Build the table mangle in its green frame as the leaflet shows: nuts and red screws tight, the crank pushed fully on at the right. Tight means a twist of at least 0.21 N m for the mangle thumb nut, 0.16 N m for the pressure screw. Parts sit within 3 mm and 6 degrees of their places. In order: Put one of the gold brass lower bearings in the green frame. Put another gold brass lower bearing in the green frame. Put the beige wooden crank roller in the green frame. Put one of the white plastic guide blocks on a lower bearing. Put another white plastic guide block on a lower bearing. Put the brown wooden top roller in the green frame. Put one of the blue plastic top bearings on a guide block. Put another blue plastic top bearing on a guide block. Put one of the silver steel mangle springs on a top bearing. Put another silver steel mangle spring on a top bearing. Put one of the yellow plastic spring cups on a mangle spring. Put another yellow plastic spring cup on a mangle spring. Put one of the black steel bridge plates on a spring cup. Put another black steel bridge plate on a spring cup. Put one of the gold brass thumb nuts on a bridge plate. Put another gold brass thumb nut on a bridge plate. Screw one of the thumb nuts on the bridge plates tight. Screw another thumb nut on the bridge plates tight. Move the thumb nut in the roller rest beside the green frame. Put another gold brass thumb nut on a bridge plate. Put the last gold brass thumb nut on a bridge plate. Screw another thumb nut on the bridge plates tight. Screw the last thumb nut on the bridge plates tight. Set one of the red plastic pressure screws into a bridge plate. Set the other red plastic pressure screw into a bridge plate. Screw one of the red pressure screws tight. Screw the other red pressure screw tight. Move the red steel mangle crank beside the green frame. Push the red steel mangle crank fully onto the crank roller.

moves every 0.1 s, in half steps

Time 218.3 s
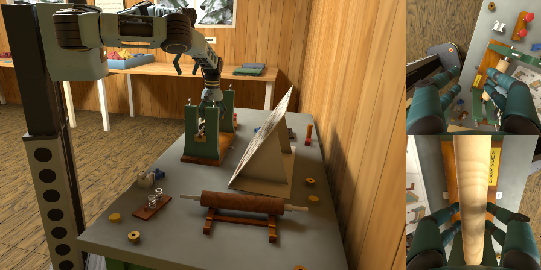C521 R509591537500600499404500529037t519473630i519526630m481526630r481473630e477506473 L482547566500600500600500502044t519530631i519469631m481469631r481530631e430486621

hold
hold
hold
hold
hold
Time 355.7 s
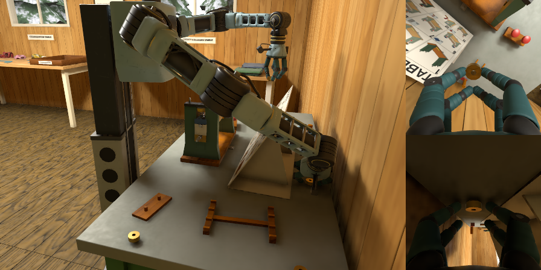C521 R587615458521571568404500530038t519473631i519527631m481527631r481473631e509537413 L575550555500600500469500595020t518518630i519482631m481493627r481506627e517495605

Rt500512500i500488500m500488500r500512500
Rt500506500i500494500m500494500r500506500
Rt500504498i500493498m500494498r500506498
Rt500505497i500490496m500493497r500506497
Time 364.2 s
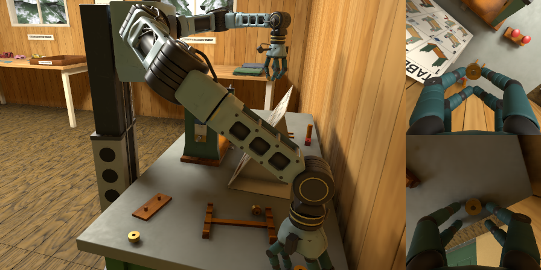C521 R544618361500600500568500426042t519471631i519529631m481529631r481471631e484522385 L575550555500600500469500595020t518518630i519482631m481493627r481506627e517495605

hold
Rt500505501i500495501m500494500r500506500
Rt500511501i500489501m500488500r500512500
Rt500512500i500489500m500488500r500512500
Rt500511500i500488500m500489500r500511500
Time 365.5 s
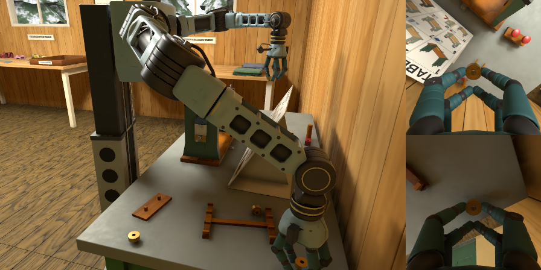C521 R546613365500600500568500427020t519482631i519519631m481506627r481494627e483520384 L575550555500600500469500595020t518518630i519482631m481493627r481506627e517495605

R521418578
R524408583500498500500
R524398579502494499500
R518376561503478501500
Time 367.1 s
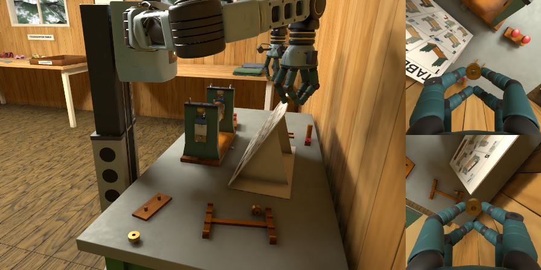C521 R557545431500600499595500532020t519482631i519519631m481506627r481494627e494503387 L575550555500600500469500595020t518518630i519482631m481493627r481506627e517495605

R408440625503428501500
R401452622501432502500
R402468615501438502500e543484531
R419504592502448503500e535492526
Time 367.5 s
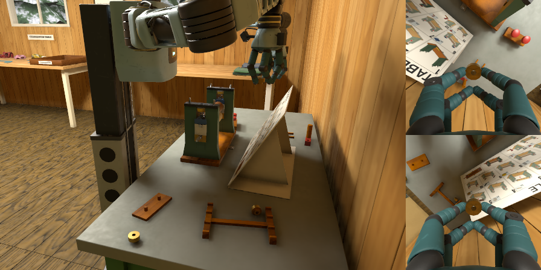C521 R540535454502600499571500570020t519482631i519519631m481506627r481494627e499500390 L575550555500600500469500595020t518518630i519482631m481493627r481506627e517495605

R442540567502460503500
R462572558502470503500
R474582563502480503500
R476568576503488501500
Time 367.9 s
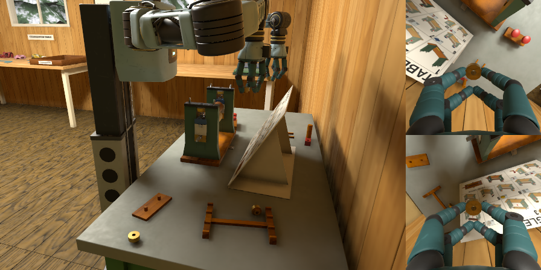C521 R533546465500600499558501581020t519482631i519519631m481506627r481494627e504502394 L575550555500600500469500595020t518518630i519482631m481493627r481506627e517494605

R476546580
R482524558
R487510530
hold
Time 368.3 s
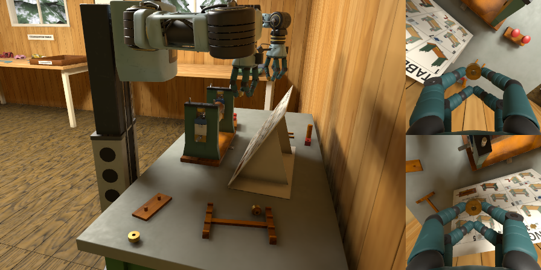C521 R531550475500600499557500582020t519482631i519519631m481506627r481494627e510505401 L575550556500600500469500595020t518518630i519482631m481493627r481506627e517494605

hold
hold
hold
B496501500
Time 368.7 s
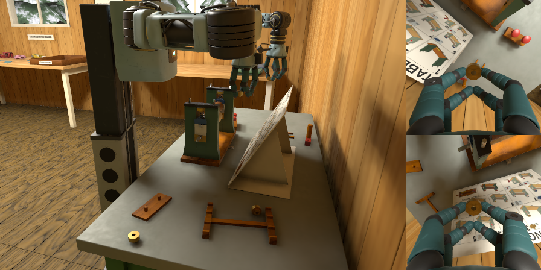C521 R531550475500600500557500582020t519482631i519519631m481506627r481494627e510505401 L575550555500600500469500595020t518518630i519482631m481493627r481506627e517494605

B483503500
B468505500
B458506500
B457507500
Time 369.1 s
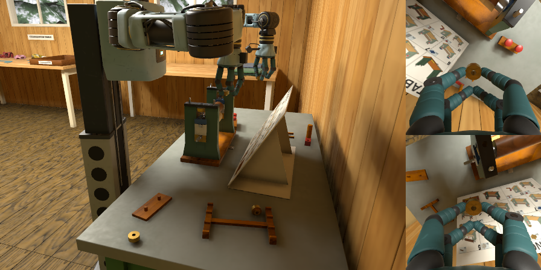C521 R517550478500600500557500582020t519482631i519519631m481506627r481494627e499505403 L561550559500600500469500595020t518518630i519482631m481493627r481506627e506494608

B466506499
B483503499
R513506499
hold
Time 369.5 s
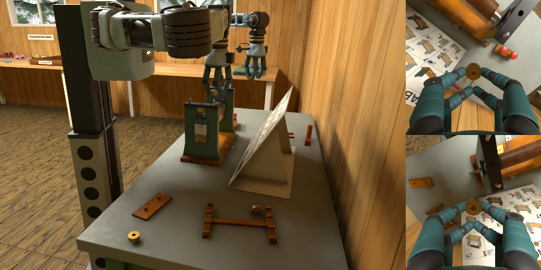C521 R510550478500600500557500582020t519482631i519519631m481506627r481494627e490505405 L555550559500600500470500595020t518518630i519482631m481493627r481506627e497495609

hold
hold
hold
hold
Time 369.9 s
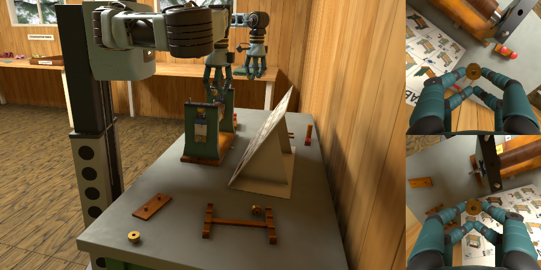C521 R511550479500600500557500582020t519482631i519519631m481506627r481494627e490505405 L555550559500600500470500595020t518518630i519482631m481493627r481506627e497494609

hold
hold
hold
hold
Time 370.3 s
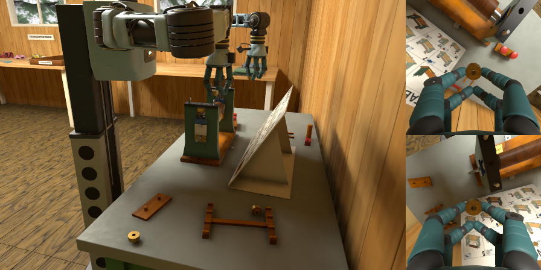C521 R511550479500600500557500582020t519482631i519519631m481506627r481494627e490505405 L555550559500600500470500595020t518518630i519482631m481493627r481506627e497494609

hold
hold
R501490527500492500500 L475494509
R505480557500482500500 L451486523
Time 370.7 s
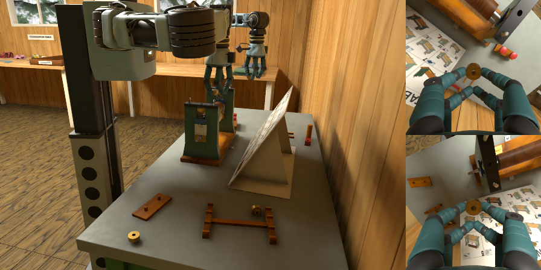C521 R511549481500600500556500583020t519482631i519519631m481506627r481494627e491505406 L554550560500600500470500595020t518518630i519482631m481493627r481506627e497494610

R507478581500476500500 L420476538
R506488584500474500500 L405476547
R505514562500478500500 L408484545501498502500
R502538531502484499500 L421500535
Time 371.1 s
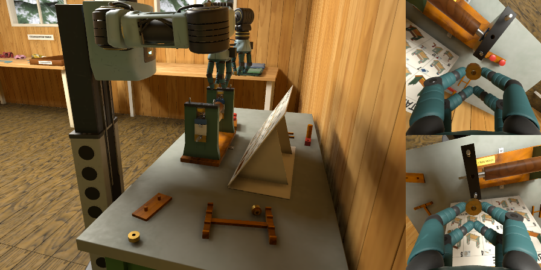C521 R513548494500600499543501590020t519482631i519519631m481506627r481494627e499503418 L539547568501600500469500595020t518518630i519482631m481493627r481506627e486494621

R498538508 L449522520
R497524499 L471538510
L488534502
hold
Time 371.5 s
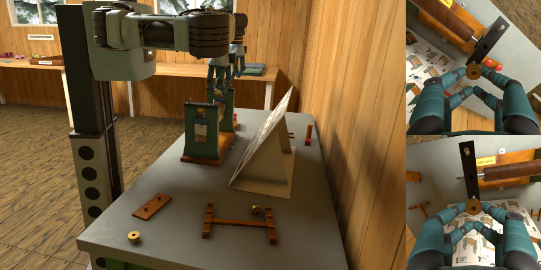C521 R513552494500600500541500591020t519482631i519519631m481506627r481494627e500506419 L535552570500600501469499595020t518518630i519482631m481493627r481506627e482497624

L497506499
hold
hold
hold
hold
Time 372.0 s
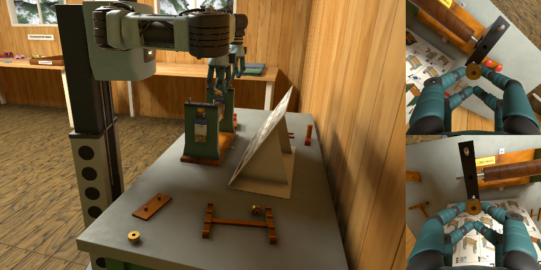C521 R513552494500600500541500591020t519482631i519519631m481506627r481494627e500506419 L535552570500600501469499595020t518518630i519482631m481493627r481506627e482497624

R496512497 L499510498
R496522497 L499520498
R496528497 L499526498
R498526497 L499524498
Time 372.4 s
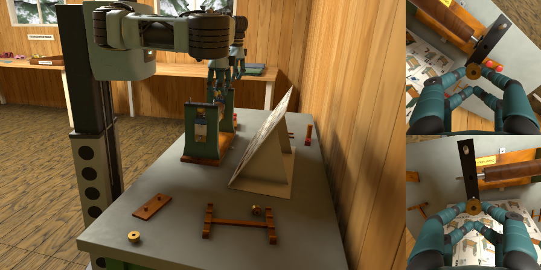C521 R513555495500600500541500591020t519482631i519519631m481506627r481494627e500507419 L535554570500600501469499595020t518518630i519482631m481493627r481506627e482498624

R498524497 L498522497
R498520497 L498520497
R496516497 L496516497
hold
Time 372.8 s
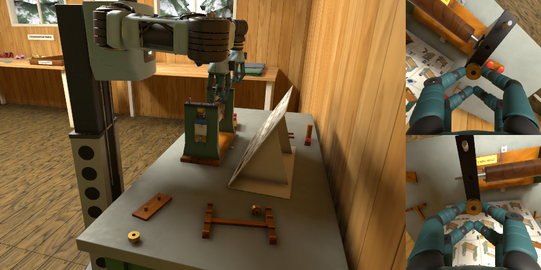C521 R513558494500600500541500591020t519482631i519519631m481506627r481494627e500508418 L535557570500600501469499595020t518518630i519482631m481493627r481506627e482499624

hold
hold
hold
R498506497 L498504497
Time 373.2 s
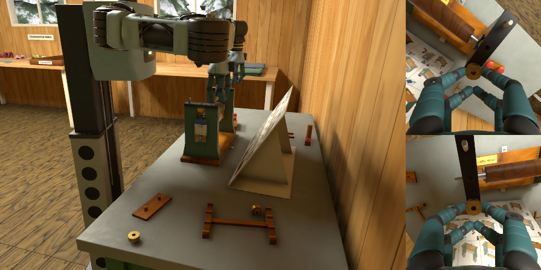C521 R513559494500600500541500591020t519482631i519519631m481506627r481494627e499509418 L535558570500600501469499595020t518518630i519482631m481493627r481506627e482499624

R498512497 L498510497
R498516497 L499514498
R496516497500508500500 L498516497500508500500
R493510492500548500500 L498512492500550500500e508498493
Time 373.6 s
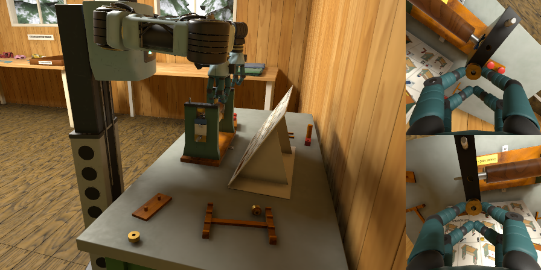C521 R513560494500600500541500591020t519482631i519519631m481506627r481494627e499510418 L535560570500600501469499595020t518518630i519482631m481493627r481506627e482499624

R488506486500596500500 L497506483500596500500e511496491
R481504483500630500500 L496504477500632500500e513498490
R478504485500646500500 L491504475500646500500e511500491
R475504489500650500500 L486504476500650500500
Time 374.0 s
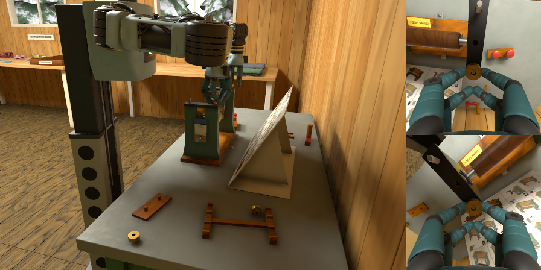C521 R511561493500600500582500557020t519483631i519519631m481506627r481494627e498511416 L535561567500600501522499598020t518518630i519482631m481493627r481506627e484499623

R474504494500652500500 L481504479498652501500
R475504500500650500500 L479504482498652501500
R475504505500650500500 L474504487498652501500
R477504508500650500500e508504514 L473504492499650498500e491500508
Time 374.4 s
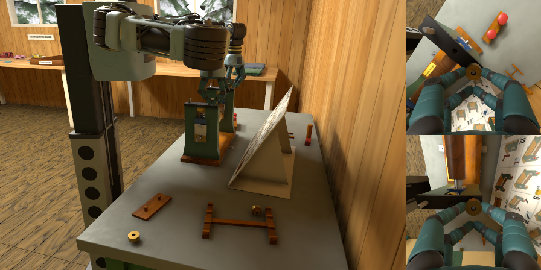C521 R507561492500600500593500463020t519482631i519519631m481506627r481494627e498512416 L532561564500600500594500535020t518518630i519482631m481493627r481506627e484499623

R480504514500652500500 L473504497499650498500
R484504516500652500500 L473504501500652500500
R487504519500652500500 L474504508500652500500
R493504520501652502500 L477504513500652500500
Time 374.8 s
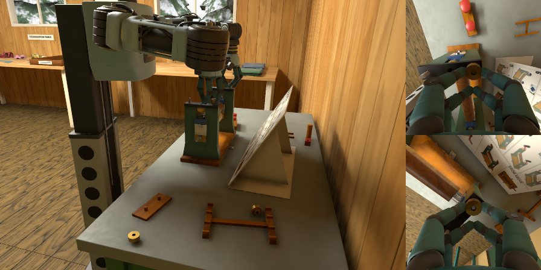C521 R504561495500600500531500405020t519482631i519519631m481506627r481494627e499513419 L528561564501600500587500450020t518518630i519482631m481493627r481506627e482500625

R498504522501652502500 L481504515498652501500e478504515
R505504520500650500500 L486504520501652502500e480502514
R508504518500650500500 L491504521501652502500e480500514
R512504514500650500500 L497504523500650500500e484504509
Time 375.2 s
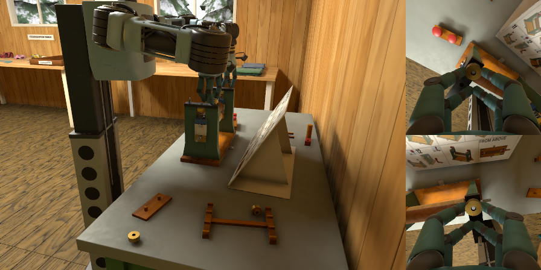C521 R505561499500600500447500415020t519482631i519519631m481506627r481494627e501515423 L526561568500600500516500401020t518518630i519482631m481493627r481506627e478500627

R516504512500652500500 L501504522498650501500e484500509
R520504507500652500500 L506504519500652500500
R522504502500652500500 L510504517500652500500
R520504495502652499500 L514504513500652500500
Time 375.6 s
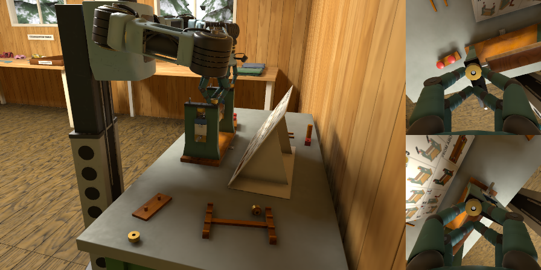C521 R508561501499600499401499487020t519482631i519519631m481506627r481494627e501517425 L527561571500600499434500425020t518518630i519482631m481493627r481506627e476500628

R520504491502652499500 L519504510501652502500
R517504486502650499500 L521504504500652500500
R515504482500650500500 L521504500500652500500e514500492
R513504479500650500500 L519504494500652500500e520496486
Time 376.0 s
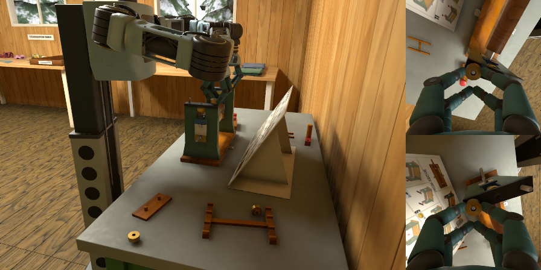C521 R512561500500600500427500568020t518482631i519519631m481506627r481494627e500519424 L531561573499600499400499503020t518518630i519482631m481493627r481506627e477501627

R508504477500644500500 L517504490502644499500e522492485
R504504482500602500500 L513504490502602499500e518496487
R500504488500556500500 L505502493502556499500e509500495
hold
